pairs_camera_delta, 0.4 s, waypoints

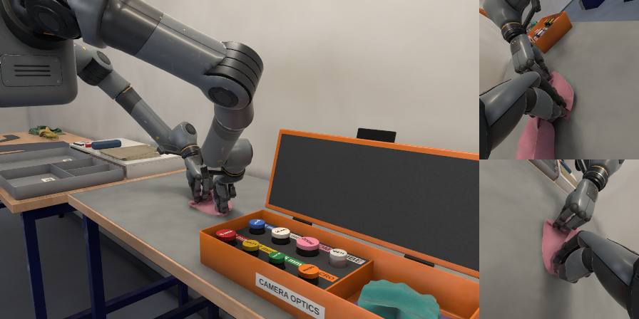R -47 146 1123, 5 96 26, -32 -23 92, 0, tips 18 45 120, 24 56 123, 6 54 123, -14 43 56. L -132 124 1220, 2 98 20, -60 -14 79, 0, tips 16 -36 125, 24 -49 124, 6 -48 125, -13 -40 59. Camera 397, 0 -98 -21

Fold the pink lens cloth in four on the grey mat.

R: position x=+0 y=-7 z=-3 grip=+1 thumb thumb_x=+1 thumb_y=+5 thumb_z=-2 index index_x=+0 index_y=-2 index_z=-1 middle middle_x=+0 middle_y=-3 middle_z=-1 ring ring_x=+0 ring_y=-1 ring_z=+1 | L: position x=-4 y=-6 z=+0 rotation rx=-0.2 ry=-0.2 rz=-0.1 thumb thumb_x=+4 thumb_y=-26 thumb_z=-9 index index_x=-1 index_y=+9 index_z=-3 middle middle_x=+0 middle_y=+9 middle_z=-5 ring ring_x=+0 ring_y=-1 ring_z=-2
